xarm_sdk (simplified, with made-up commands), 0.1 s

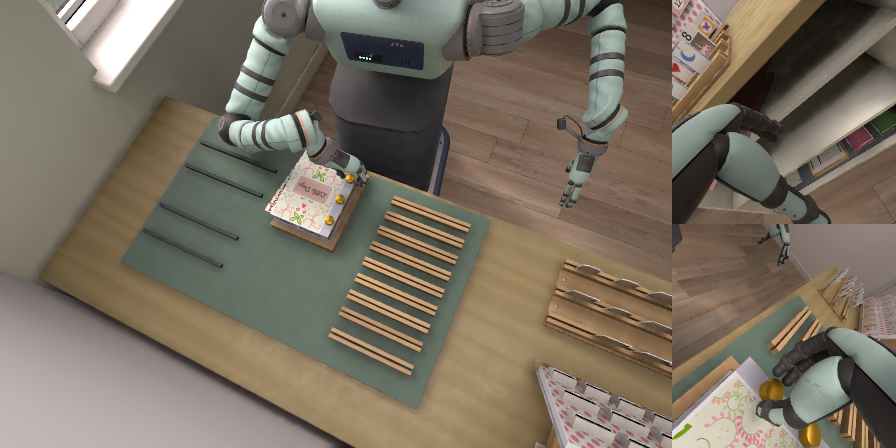R 405 -18 853, 0 0 -100, 8 100 0, 27, tips 13 19 105, 18 59 105, 3 59 105. L 247 505 720, -1 0 -100, -100 0 1, 81, tips 13 10 103, 18 -89 104, 3 -90 105. Base. Camera 886 182 1832, -34 -19 -92, -26 96 -10
right.set_servo_cartesian([405.4, -18.0, 853.4, -179.9, 0.2, 175.3])
right.set_gripper_position(285)
right.move_thumb(13.0, 19.2, 104.8)
right.move_index(18.2, 58.6, 104.9)
right.move_middle(3.0, 59.1, 105.3)
left.set_servo_cartesian([246.7, 504.9, 719.7, 179.7, -0.2, -90.0])
left.set_gripper_position(850)
left.move_thumb(12.7, 10.3, 103.3)
left.move_index(17.8, -89.0, 104.3)
left.move_middle(3.4, -89.5, 105.2)
base.move(0.0, 0.0, 0.0)

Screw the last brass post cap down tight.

right.set_servo_cartesian([404.9, -18.7, 853.0, -179.8, 0.1, 178.8])
right.set_gripper_position(287)
right.move_thumb(13.2, 18.5, 104.8)
right.move_middle(3.1, 59.3, 105.3)
left.set_servo_cartesian([246.8, 504.9, 719.8, 179.6, -0.2, -90.0])
base.move(0.0, -0.1, 0.0)
